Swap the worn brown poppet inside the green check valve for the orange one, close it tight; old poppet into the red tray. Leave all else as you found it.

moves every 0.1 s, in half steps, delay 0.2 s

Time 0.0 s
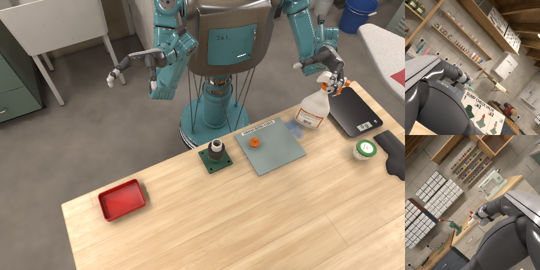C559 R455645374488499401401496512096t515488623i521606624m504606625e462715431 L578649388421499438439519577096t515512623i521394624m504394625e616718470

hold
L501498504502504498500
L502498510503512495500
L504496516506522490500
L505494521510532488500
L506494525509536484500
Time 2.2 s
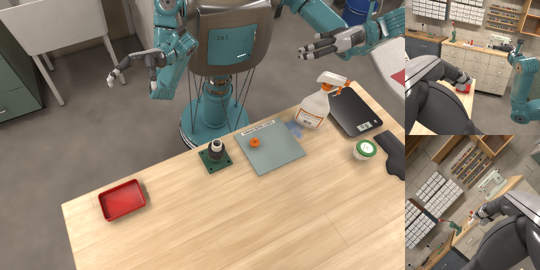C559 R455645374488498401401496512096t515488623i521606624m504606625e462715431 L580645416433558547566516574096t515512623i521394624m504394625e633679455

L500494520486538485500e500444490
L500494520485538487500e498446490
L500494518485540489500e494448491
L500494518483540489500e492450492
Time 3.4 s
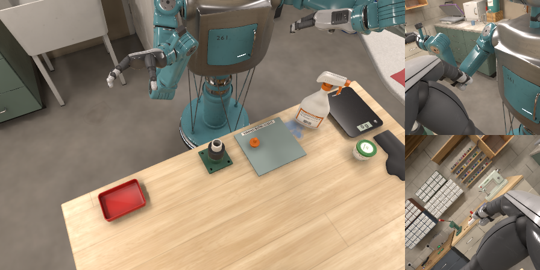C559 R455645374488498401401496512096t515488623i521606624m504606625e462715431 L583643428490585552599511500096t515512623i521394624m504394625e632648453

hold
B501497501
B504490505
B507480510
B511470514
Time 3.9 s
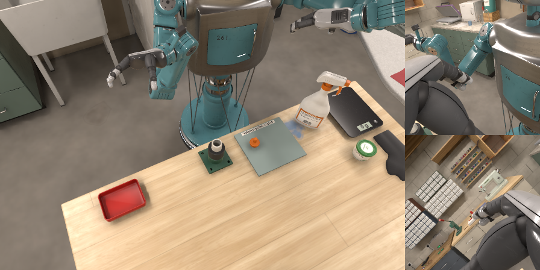C559 R455644373489498401401496511096t515488623i521606624m504606625e460715429 L582643428490585552599512500096t515512623i521394624m504394625e630648453

L496500499 B514461518
B517454521
B520449524
B522444527
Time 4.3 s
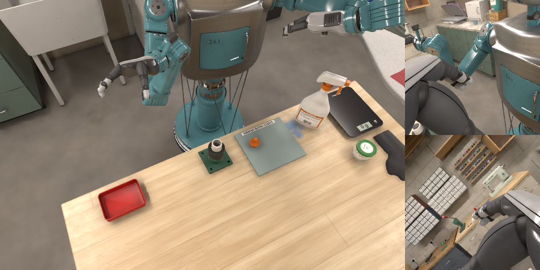C559 R448644362493498400400496507096t515488623i521606624m504606625e451715416 L573643423487585552599511505096t515512623i521394624m504394625e619648449

B523441528
B523439528
B523440529
B522442528
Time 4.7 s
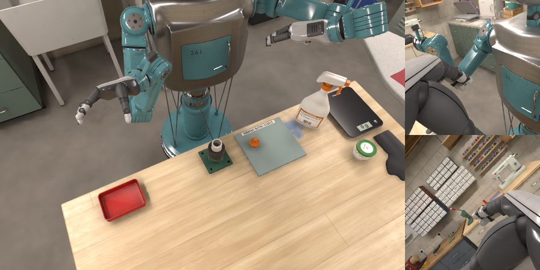C559 R439645340502499400400496498096t515488623i521606624m504606625e436715395 L558643411483585550598511514096t515512623i521394624m504394625e601648441

B521445526
B519450524
B517456521
B514464517
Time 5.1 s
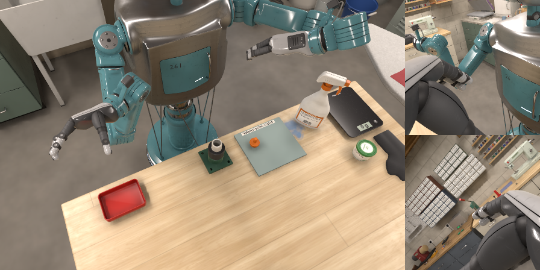C559 R431645318510499401401496490096t515488623i521606624m504606625e425715373 L544643399479585549597511522096t515512623i521394624m504394625e585648433

B510473513
B506482509
B503491504
hold
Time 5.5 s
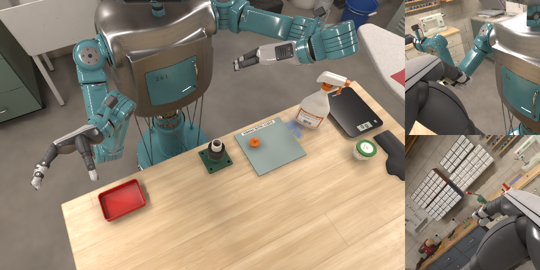C559 R428645305515499401401496485096t515488623i521606624m504606625e419715361 L537643391477585548596511527096t515512623i521394624m504394625e577648428

hold
hold
hold
hold
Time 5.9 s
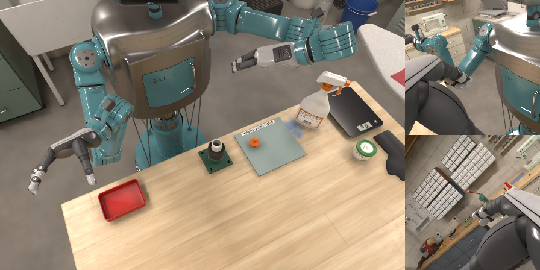C559 R428645304516498401401496484096t515488623i521606624m504606625e419715361 L537643391476585548596511527096t515512623i521394624m504394625e577648428

hold
L495512495498508498500t500499500i500501500m500501500
L487524489493516497500t500496501i500505501m500505500e492496490
L480536482489524496500i500505501e486494483
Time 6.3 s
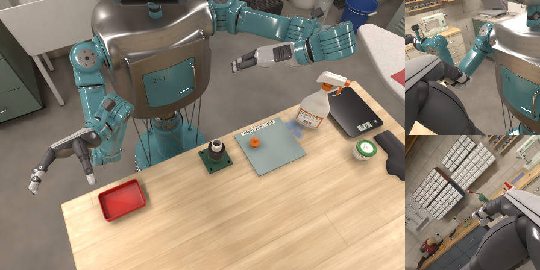C559 R428645304516498401401496484096t515488623i521606624m504606625e419715361 L536643391477585548596511526096t515512623i521394624m504394625e576648427

L475544479487532495500t500493501i500506501m500505500e481492480
L470554478485536495500m500505500e477496472
L470556474483538496500t500491502i500506501m500503500e475502473
L470556474481540498500t500499500i500501500e473502471
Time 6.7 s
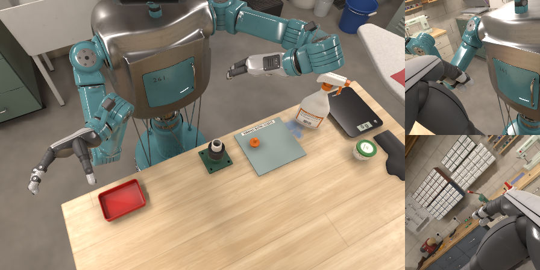C559 R428645304516499401401496484096t515488623i521606624m504606625e419715360 L532652387489589544599509506091t515506624i521401625m504399625e573648423

L470558476482540500500t500494501i500503501m500502501e473508471
L472558474482538500500t500487501i500508501m500505500e473510473
L470558476482538502500t500499500i500501500m500501500e473514473
L470556476482540504500t500506499i500497499e472518474
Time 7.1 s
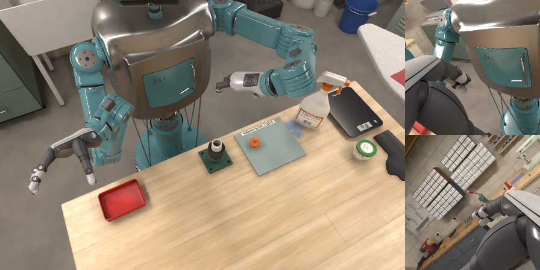C559 R428644304516498401401496484096t515488623i521606624m504606625e419715361 L526665381501594533597507475082t515500625i521404626m504402626e567649417

L472556476482540504500e469518472
L472558476482540504500e470516474
L472558476483540506500e470506476
L474558475485540507500e471498480
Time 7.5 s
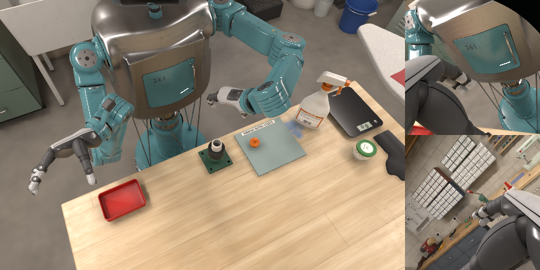C559 R428644304516498401401496484096t515488623i521606624m504606625e419715361 L520677375507598519585504447084t515503625i521403626m504403625e560653411

L476554477486538509500e474494483
L477550479486536511500e477498487
L479544480488532509500e477506487
L484536483491524506500e479512488
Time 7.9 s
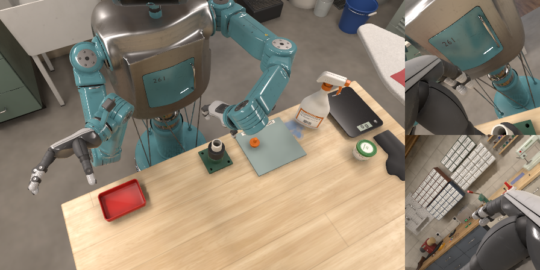C559 R428645304516499401401496484096t515488623i521606624m504606625e419715361 L514690369505600507566502424086t515504625i521403626m504403625e554652407

L489526488493518506500
L494514493497510503500
hold
L500500500500500500500
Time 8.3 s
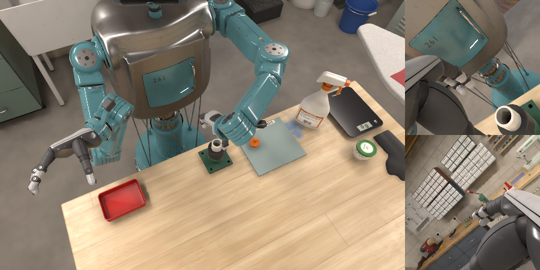C559 R428645304516498401401496484096t515488623i521606624m504606625e419714361 L511697366500600500552500414086t515504625i521403626m504403625e551655404

hold
L500502502500502500500
L503510503500508500500
L506522507500516500500e503500503
L511536512500524500500e502500500
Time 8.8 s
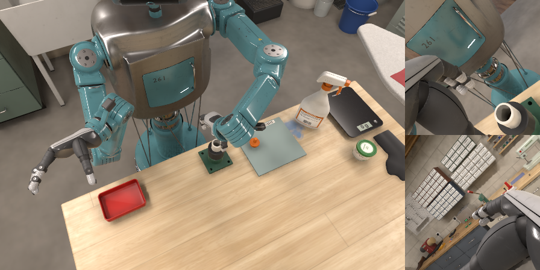C559 R428645304516498401401496484096t515488623i521606624m504606625e419714361 L511697366500600500550500413086t515504625i521403626m504403625e551655404

L513544513500530500500e502504502
L511548512500532500500e498508498
L506550507500532500500e491508496
L503548503500530500500e486512493
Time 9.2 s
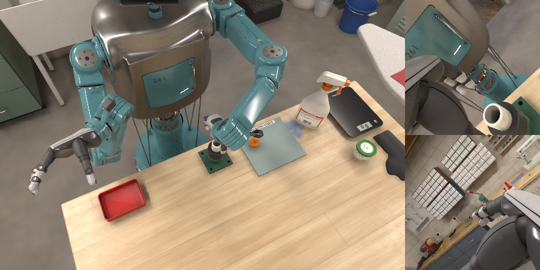C559 R428645304516499401401496484096t515488623i521606624m504606625e419715361 L513706368500600500533500406086t515504625i521403626m504403625e551656404

L500546502500528500500e486516493
L500542500500526500500
L500538500500522500500
L500530500500518500500
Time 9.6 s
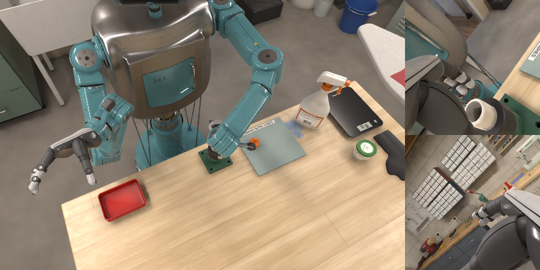C559 R428645304516498401401496484096t515488623i521606624m504606625e419715361 L514716369500600500511500401086t515504625i521403626m504403625e548659403

L500522500500514500500
L500512500
hold
hold
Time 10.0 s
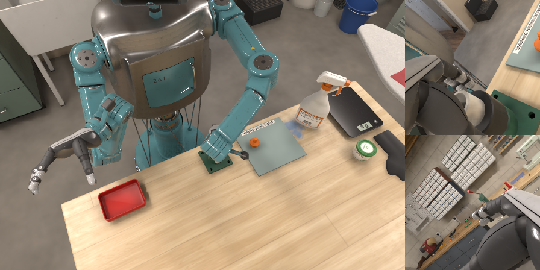C559 R428645304516499401401496484096t515488623i521606624m504606625e419715361 L514722369500600500499500400086t515504625i521403626m504403625e546662402

hold
L498500498t500495500i500505500m500505500
Lt500490500i500510500m500511500
L498500500t500489500i500511500m500512500
Lt500490500i500511500m500512500
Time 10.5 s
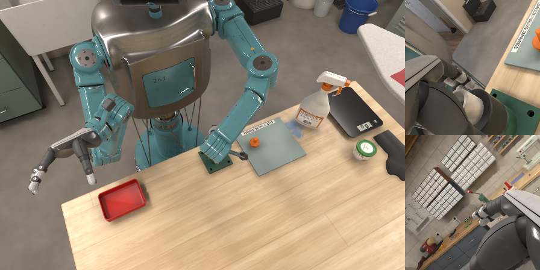C559 R428645304516499401401496484096t515488623i521606624m504606625e419715361 L514722369500600500499500400077t515499625i521408626m504407625e546662402

L500508500498500500500t500490500i500511500m500512500
L500516500498498500500t500490500i500511500m500512500
L500514500500492500500t500502500m500507500
L500508500502486500500t501491499i500504499m500500499
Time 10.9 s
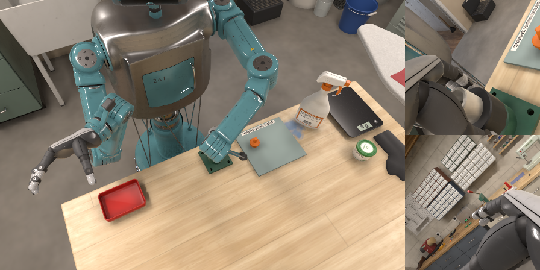C559 R428645304516499401401496484096t515488623i521606624m504606625e419715361 L514724369500600499499499400054t515490625i521421626m504422626e546663402

L500506500500478500500t502474496i499512498m500504498
L500504500500470500500t504459490i499521495m500509497e513498505
L500502502500466500500t505460490i499522495m500511497
L498502502500462500500t509458488i499526493m500516496
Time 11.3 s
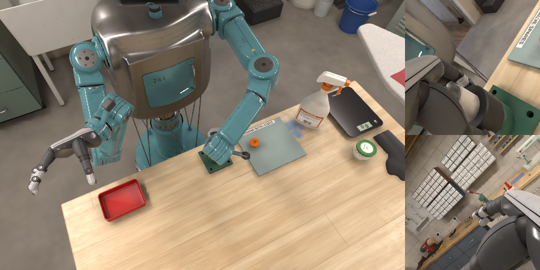C559 R428645304516499401401496484096t515488623i521606624m504606625e419715361 L514725369500600500514500401052t511489624i522422625m504422625e548664403

L496500501500460500500
L496500501500456500500t512458488
L496502501500442502500t513458488
L496502501500424502500e555502533
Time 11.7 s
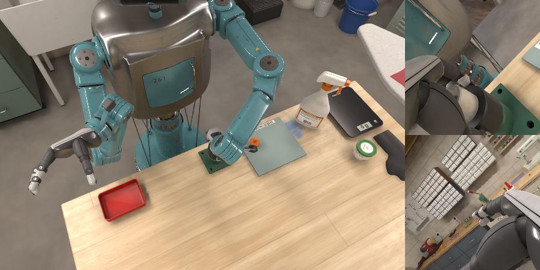C559 R428645304516499401401496484096t515488623i521606624m504606625e419715361 L514725369501600500542499409050t510488624i524423625m504422625e553664405

L498502502500406500500
L500500502500396500500e580494562
L501500504500396502500
L501498504500400502500e566482565
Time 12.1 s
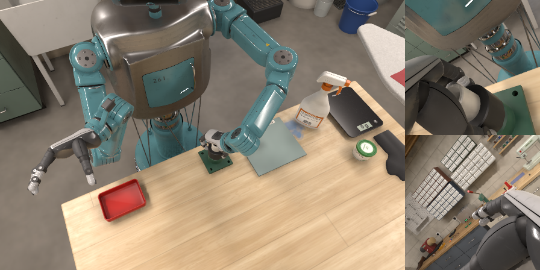C559 R428645304516499401401496484096t515488623i521606624m504606625e419715361 L513724368501600499588499453050t516489624i523423625m503424625e566664414

L500496502500402502500
L500494502500404502500e543456556
L501494504500416502500
L499492504500428502500i497527493e507430523
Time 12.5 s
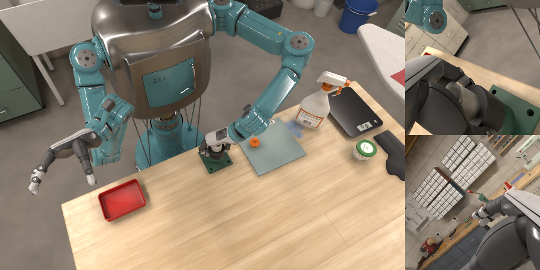C559 R428645304516499401401496484096t515488623i521606624m504606625e419715361 L513724368501600500597499524050t516488624i523423625m503424625e577658427

L498492502500438502500e492418510
L497492503498464500500
L497492503498488500500
hold
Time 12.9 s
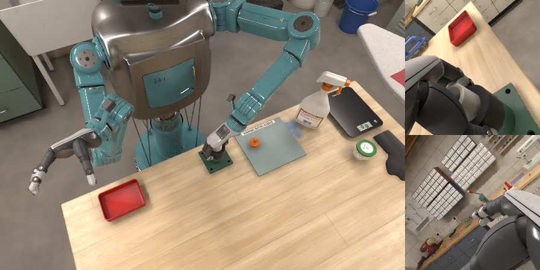C559 R428645304516499401401496484096t515488623i521606624m504606625e419715360 L513724368500600500578500562050t517488624i521422625m502424625e577645430

L498492500t503458488m502514496
Lt502470494i499520496m502510498
Lt500491499i500506499m501503499
L497492503500504500500t500501500i500499500m500499500
L497492503500508500500t500501500i500499500
L498494500500518500500t501501500i500498500m500499500
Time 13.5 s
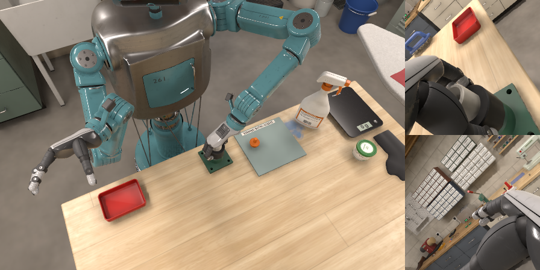C559 R428645304516499401401496484096t515488623i521606624m504606625e419715360 L513724369500600500578500562052t517489624i521422625m503423625e577645430

L500498500500546498500t500501500i500497500m500498500e515572501
L500500500500572500500t499505500i500494500m500494500
L502500502500590500500t498507499i500491500m501491500
L500500502500598500500t498504500i500494500
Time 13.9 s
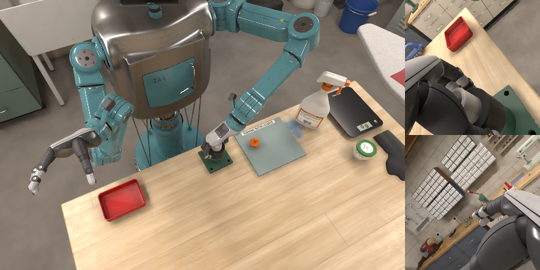C559 R428644304516498401401496484096t515488623i521606624m504606625e419714361 L513723369501600500591499542057t518492624i521419625m503421625e579657429

L500498500500602500500t498500500
L500498500500604500500
L500500500500604498500t499498500e428504434
L500500500500602498500
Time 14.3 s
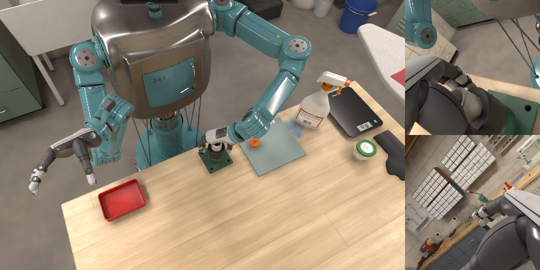C559 R428645304516499401401496484096t515488623i521606624m504606625e419714361 L513723369499600500596501471069t516496624i521412625m504413625e569666417

L500498500500602498500t500499500e422484444
L500498500499602496500
L502498500499604496500e430484462
L502500500499604496500
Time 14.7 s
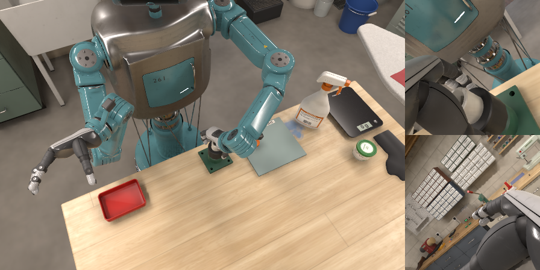C559 R428645304516499401401496485096t515488623i521606624m504606625e419715361 L513722369498600500549501413068t515495624i521412625m504412625e553664405

L504498499497602497500
L503498497497602497500
L502498498499572496500
L500500498500530498500
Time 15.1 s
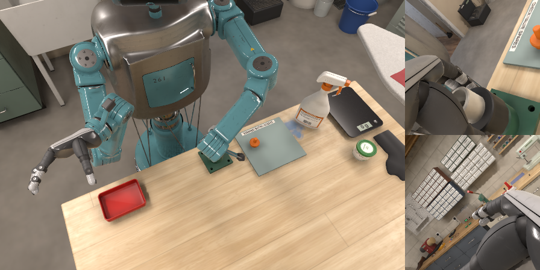C559 R428645304516499401401496484096t515488623i521606624m504606625e419715361 L513722370499600500474500403068t515495624i521412625m504412625e544662401

hold
hold
L502500502t500499500i500501500m501501500
Lt500493500i500507500m501507500
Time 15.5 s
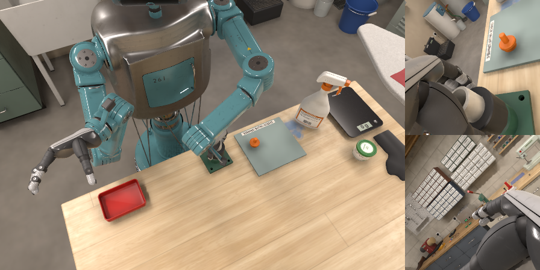C559 R428645304516499401401496484096t515488623i521606624m504606625e419715361 L513722369500600500453500412068t515495624i521412625m504412625e543661400

L502500500500498500500t500488500i500512500m500512500
L502500500500496500500t500488500i500512500m500512500
L500500500500490500500t500497500i500501500m500499500
L500500502500480500500t501484499i499506499m500501499
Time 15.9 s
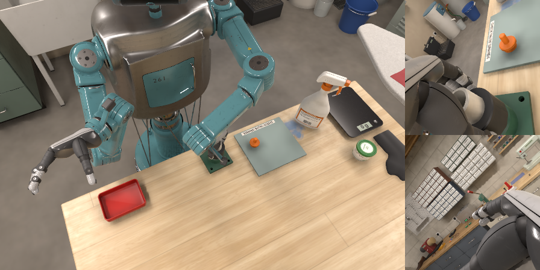C559 R428645304516499401401496484096t515488623i521606624m504606625e419715361 L514722369500600500454500411055t515490624i521420625m504420626e543661401

L500500502500450500500t503469494i499516497m500506497e507490503
L500500502500416500500t504459490i499523495m500511497e520490508
L498500502500400500500
L498500502500398500500t505458488i499527494m501515497e553510525
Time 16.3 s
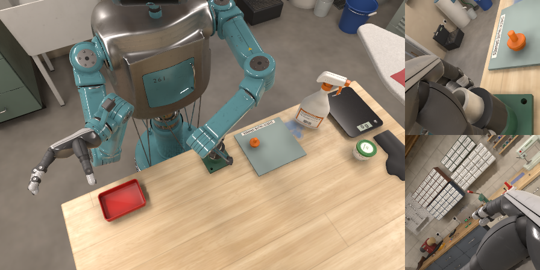C559 R428645304516499401401496484096t515488623i521606624m504606625e419714361 L514722369500600500480500402052t514488624i521421625m504421625e545660401

L498500502500398502500
L498500502500396502500
L498500502500396502500t505458487
L498500502500398502500e577500559
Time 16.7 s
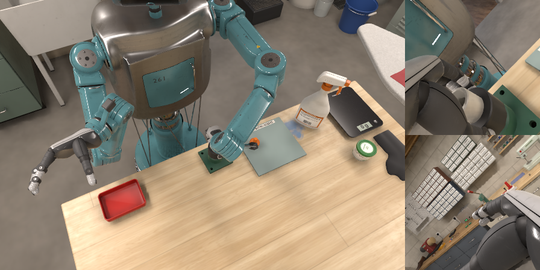C559 R428645304516499401401496484096t515488623i521606624m504606625e419715361 L513722369500600499552499415051t514488625i522422625m504422625e558663408

L498500500500398502500t505460489i498524494m500513497
L498502500500396502500t506462490i498523495m500512497e566484565
L500502500500396500500t506463490
L500502500500400500500t505465491i499521495m501511497
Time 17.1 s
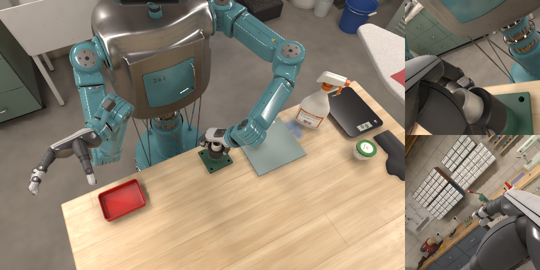C559 R428645304516498401401496484096t515488623i521606624m504606625e419715361 L513722369501600500597499474051t514487624i522422625m504422625e573661421

L500502500498412502500t504466492e528454543
L500502500498424502500t503467492i499521496m501510498
L500502500500436502500
L498502500500460502500t503466492
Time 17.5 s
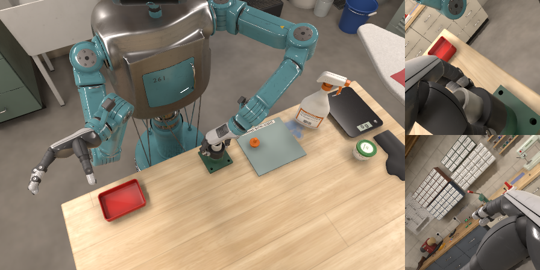C559 R428645304516498401401496484096t515488623i521606624m504606625e419715361 L513722369501600500591500542051t515487625i521421625m504422625e579652430

Lt504465491i499522495m501511497
hold
hold
L500500500500500500500t504464491i499523495m500512497
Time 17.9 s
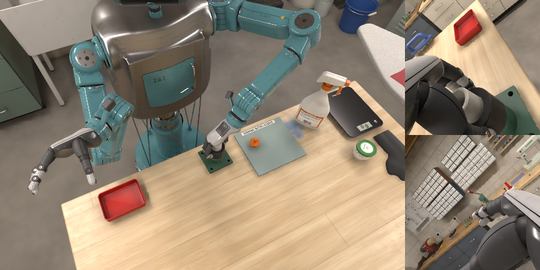C559 R428645304516499401401496484096t515488623i521606624m504606625e419715361 L513722369500600500578500563051t515487624i522422625m504421625e579647431

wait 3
L498500500500502500500t504469493i499520496m501510498
L498502500500504500500t501487498i499508499m500504499
L498502500500508500500t500501500i500499500m500499500
L498502502500516500500
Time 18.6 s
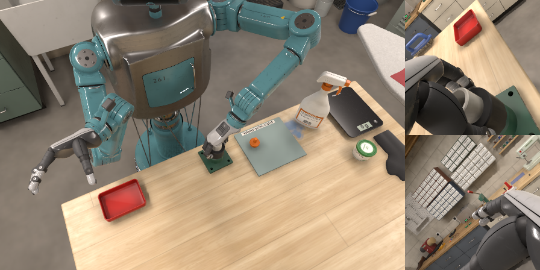C559 R428645304516499401401496484096t515488623i521606624m504606625e419715361 L513722369500600500579500562051t515488624i522422625m503422625e579647431

L500502502500542500500t500501500i500498500m500498500e507562496
L500500500500570500500t500501500i500498500m500498500e501588485
L502500500500588500500t500503500i500495500m500495500
L500500502500598500500t500507500i500491500m501491500
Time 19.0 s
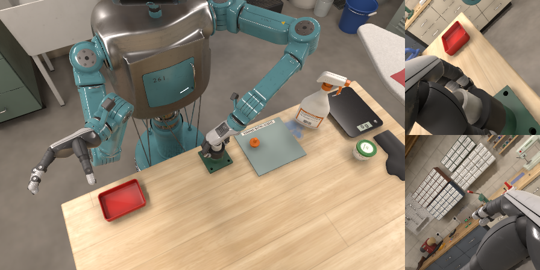C559 R428644304516498401401496484096t515488623i521606624m504606625e419714361 L513722369500600500593500536056t515490624i522419625m503419625e579658430

L498500500500602500500t500505500i500494500m501493500
L500500500500602500500t500502500m501497500e438512434
L500500500500602498500
L500500500500604498500t500499500e425492439
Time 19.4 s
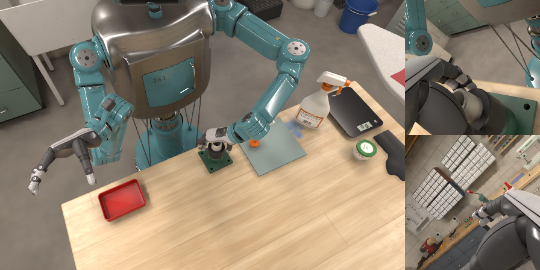C559 R428645304516499401401496485096t515488623i521606624m504606625e419715361 L513722370499600500593501463069t515496624i522412625m504412625e569666418

L500500500500604498500
L502500500499602496500e426484453
L504500499497602497500
L503498497497602497500e440482468
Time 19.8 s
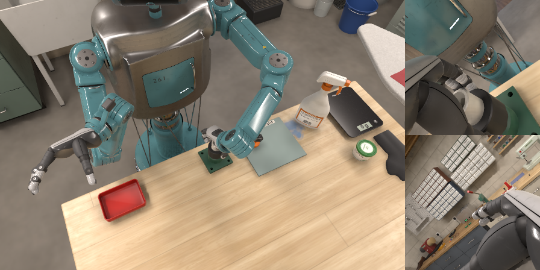C559 R428645304516499401401496485096t515488623i521606624m504606625e419715361 L513722370499600500541501409068t515495624i522412625m504412625e554665406

L502500498499602496500e448472477
L502500498499602496500e464484486
L502500500499576496500
L502500500498536498500
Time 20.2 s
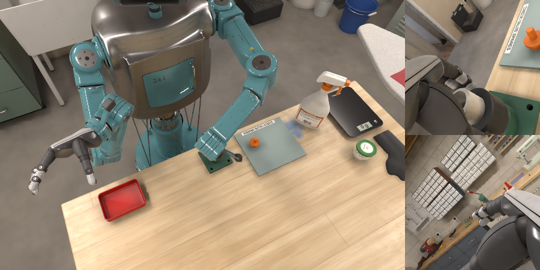C559 R428645304516499401401496485096t515488623i521606624m504606625e419715361 L513722370499600500467500406068t515495624i522412625m504412625e544661401

hold
hold
L500500498t500499500i499501500
L500500498500498500500t500494500i499507500m500506500
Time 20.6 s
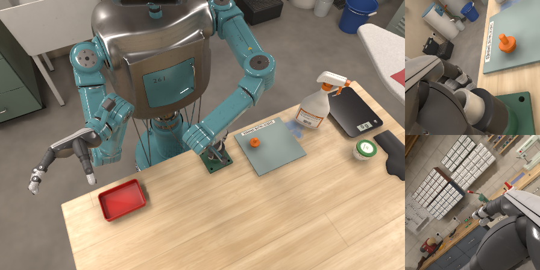C559 R428645304516498401401496484096t515488623i521606624m504606625e419715361 L514722370500600500452500412068t515495624i522412625m504412625e543661401

Lt500488500i500512500m500512500
L500500500502498500500t500488500i500512500m500512500
L500500500500496500500t500499500i500499500m500499500
L500500500500490500500t501485498i500506499m500500499
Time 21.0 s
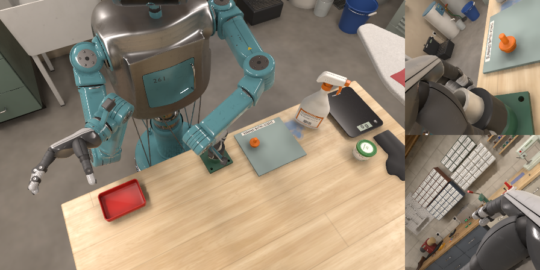C559 R428645304516499401401496484096t515488623i521606624m504606625e419715361 L514722369500600500453500412054t515490624i521420625m504421625e543661401

L500500500500480500500t502470494i499517497m500505498
L500500502500450500500t504460490i499525495m500512497e509496504
L501500504500416500500
L498500502500400500500t505458488i499528493m500514497e536506516
